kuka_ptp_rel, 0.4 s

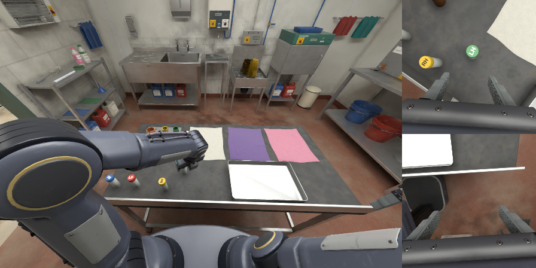R joints 55 -5 -8 87 -10 81 -63, 182 -568 293, 0 0 -100, 0 -100 0, 110. L joints -57 27 -23 113 -31 53 82, 388 64 176, 24 20 -95, 47 -88 -7, 72. Torso joints 512. Base. Head 0 45. Camera 53 -2 709, 71 0 -70, 0 -100 0

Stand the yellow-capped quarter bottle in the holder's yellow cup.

L: PTP_REL {A1 -7.15, A2 -1.97, A3 -8.90, A4 11.91, A5 -11.60, A6 -4.16, A7 22.85}
